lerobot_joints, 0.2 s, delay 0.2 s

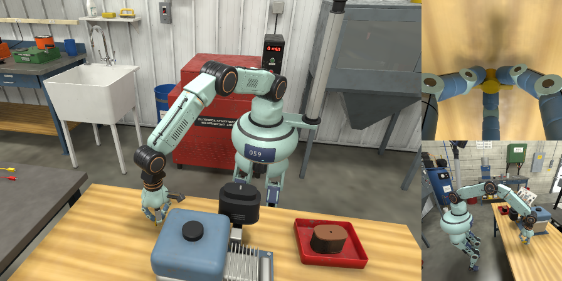R joints 25 59 62 4 53 -2, 568 -275 38, -1 0 -100, 91 -42 -1, 15, tips 0 -15 146, 12 6 146, -15 8 147. Torso joints 287. Base. Camera 1132 89 740, -82 -26 -51, -30 95 1
{"j1.pos": 24.8, "j2.pos": 59.4, "j3.pos": 62.1, "j4.pos": 3.8, "j5.pos": 52.5, "j6.pos": -2.0, "grip.pos": 10, "thumb_x.pos": 0.0, "thumb_y.pos": -15.3, "thumb_z.pos": 145.8, "index_x.pos": 11.9, "index_y.pos": 6.5, "index_z.pos": 145.7, "middle_x.pos": -15.4, "middle_y.pos": 7.6, "middle_z.pos": 147.1, "t1.pos": 287.4, "forward.pos": 0.0, "left.pos": 0.0, "turn_left.pos": 0.0}

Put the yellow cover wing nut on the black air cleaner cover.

{"j1.pos": 24.9, "j2.pos": 57.8, "j3.pos": 62.3, "j4.pos": 3.7, "j5.pos": 54.1, "j6.pos": -1.9, "grip.pos": 0, "thumb_x.pos": 0.0, "thumb_y.pos": -2.2, "thumb_z.pos": 139.6, "index_x.pos": -7.3, "index_y.pos": -0.9, "index_z.pos": 134.9, "middle_x.pos": 5.4, "middle_y.pos": -4.8, "middle_z.pos": 134.8, "t1.pos": 287.4, "forward.pos": 0.0, "left.pos": 0.0, "turn_left.pos": 0.0}
